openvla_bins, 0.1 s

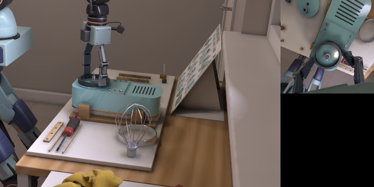R -156 -57 1536, -8 93 35, 52 34 -78, 107. Base. Camera 1366, 6 -93 -35

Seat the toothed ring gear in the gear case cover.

128 129 128 129 129 126 179 128 128 128
